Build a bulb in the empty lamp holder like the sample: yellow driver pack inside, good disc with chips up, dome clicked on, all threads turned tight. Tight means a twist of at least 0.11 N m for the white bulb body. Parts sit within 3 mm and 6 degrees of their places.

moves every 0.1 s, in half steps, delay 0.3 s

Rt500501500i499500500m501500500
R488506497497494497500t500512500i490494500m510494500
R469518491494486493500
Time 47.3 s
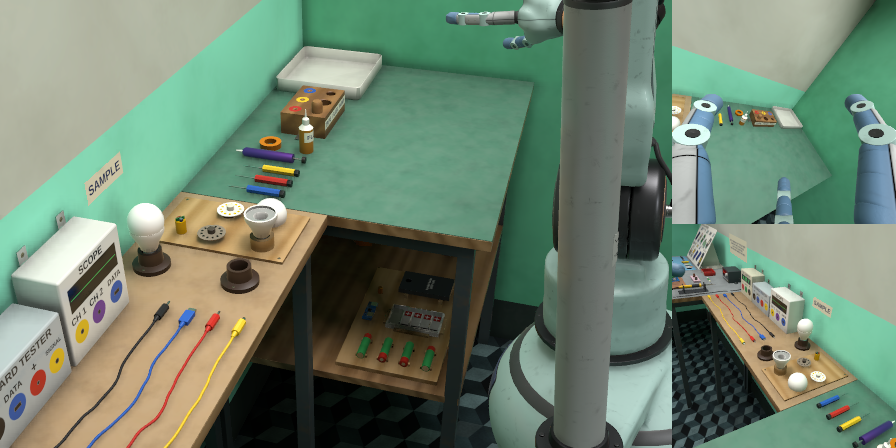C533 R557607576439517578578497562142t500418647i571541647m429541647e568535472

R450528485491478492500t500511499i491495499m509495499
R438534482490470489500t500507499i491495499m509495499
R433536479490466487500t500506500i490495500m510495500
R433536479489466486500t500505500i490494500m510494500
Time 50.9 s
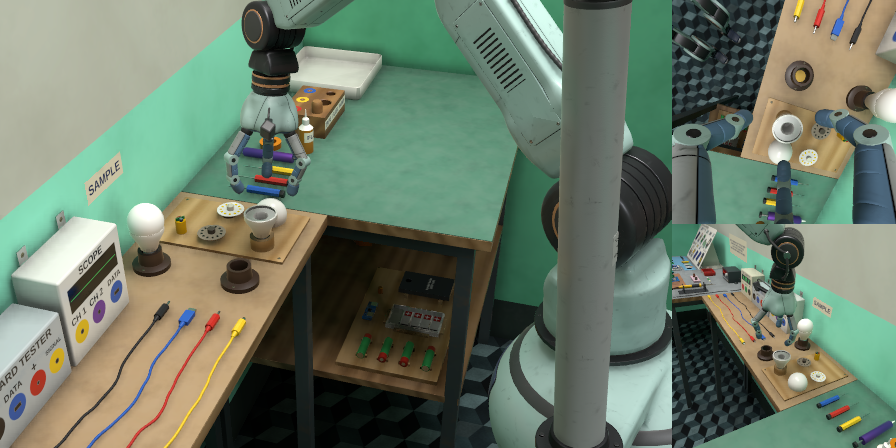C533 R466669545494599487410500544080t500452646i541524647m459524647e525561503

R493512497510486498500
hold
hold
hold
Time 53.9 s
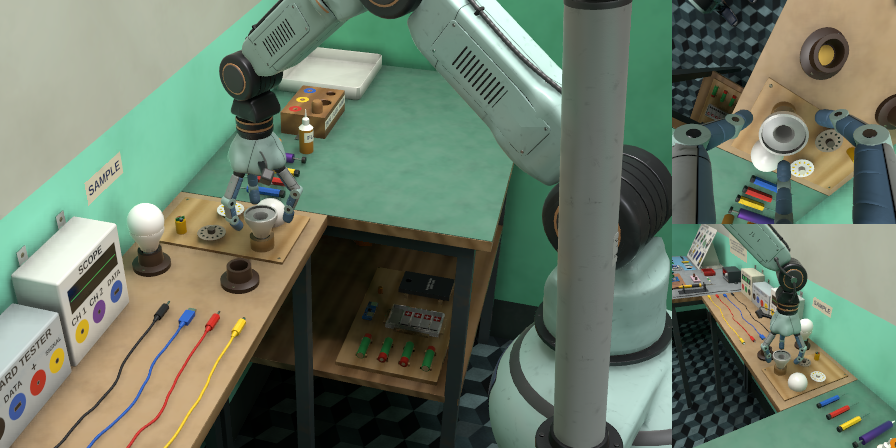C533 R463687551500600500403500525080t500452646i541524647m459524647e516572506

Rt500512500i490494500m510494500
Rt500512500i489494500m511494500
Rt500512500i489494500m511494500
Rt500499500i500500499m508496500
Rt500503498i494496497m505497497
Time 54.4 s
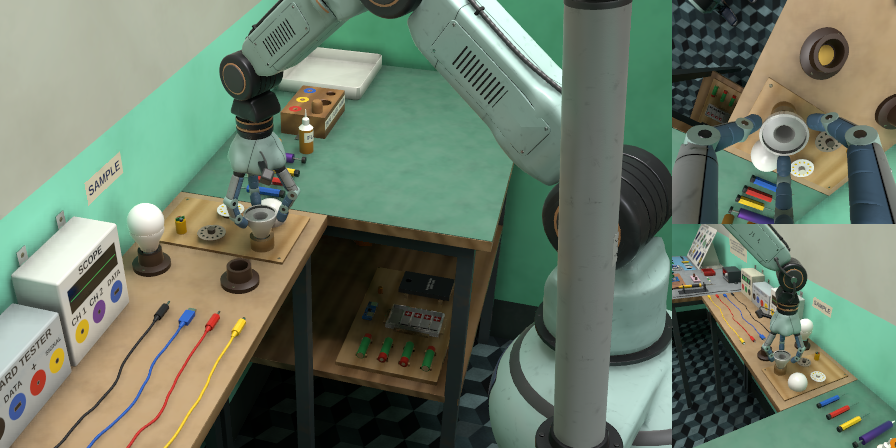C533 R463686551500600500403500525057t500465647i532518647m468518647e516572506

Rt500507496i489492495m509494495
Rt500512496i485491495m511493495
Rm512493496
R500486500500496500500
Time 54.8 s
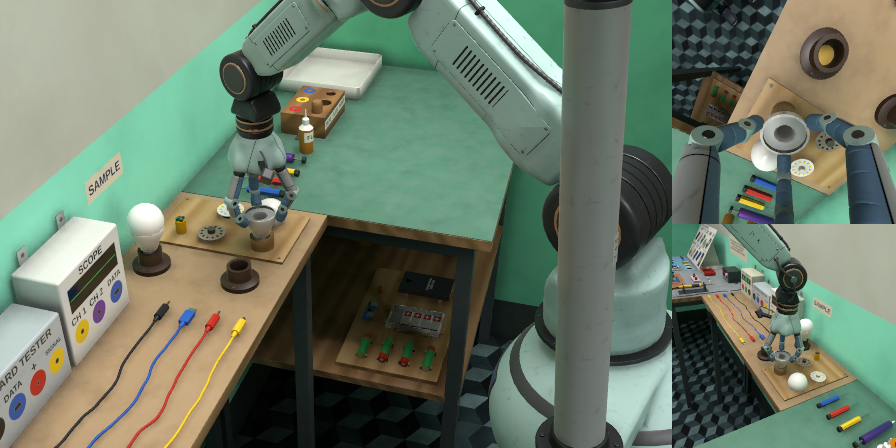C533 R463686551500600500403500525053t500466647i531517647m471517647e516572506

R500460500500490500500
R499448493500480500500
R496456483500470500500
R492474473500466500500
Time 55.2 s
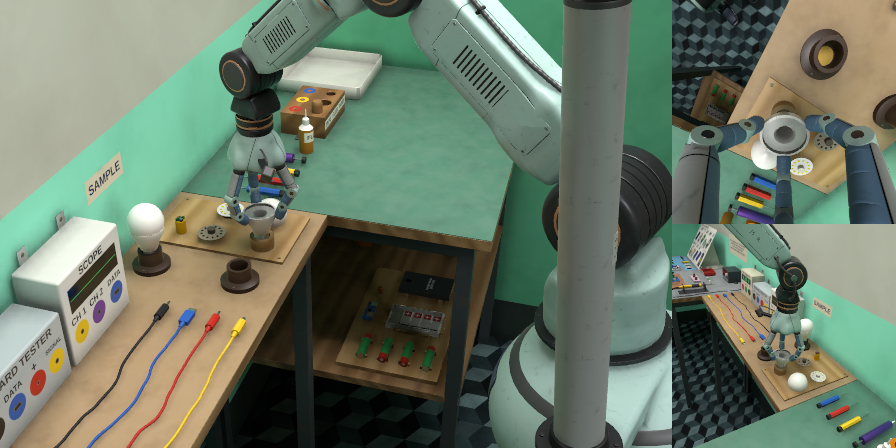C533 R463684551500600500403500523051t500467646i530517646m471516646e517571506

R490490467500466500500
R489498465498464499500
R488500467498464499500
R488500467500464500500
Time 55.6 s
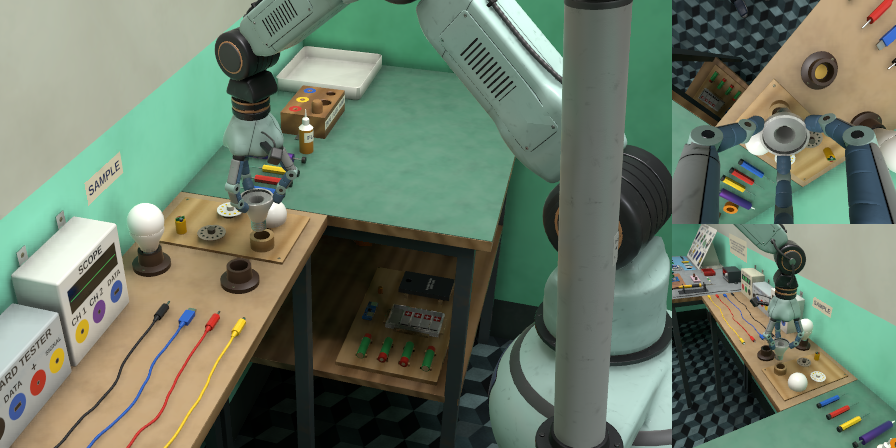C533 R462676547500600501400500502051t500467646i530517646m471516646e519566502

R489500465500464500500
R490500463500464500500
R489500465499464502500
R489500465500464500500
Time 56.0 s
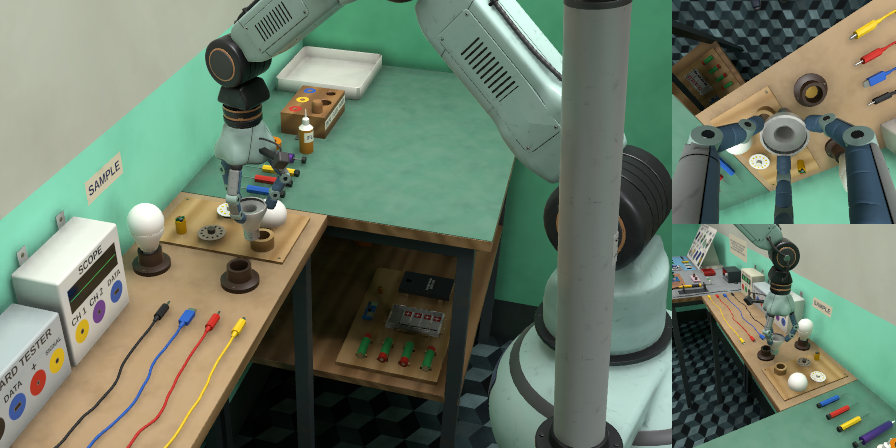C533 R460676540500600500403500475051t500467646i530517646m471516646e518564499

R489500465498464499500
R489500469498468499500
R492500473500472500500
R494500480500480500500
